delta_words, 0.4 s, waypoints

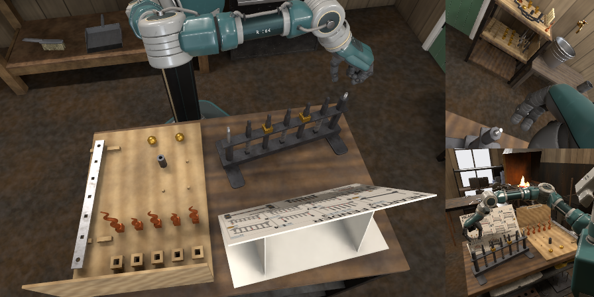R 296 569 564, 2 100 2, 100 -1 -6, 31, tips 15 24 124, 24 70 125, 6 70 125, -10 42 58, -22 41 53. Base. Camera 823, -3 85 53, 100 4 0

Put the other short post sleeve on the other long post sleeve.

R left 136 up 14 near 24 tipaway 9 cw 3 tipleft 4 open 4t500498500i500502500m501503500r500497508l501499505
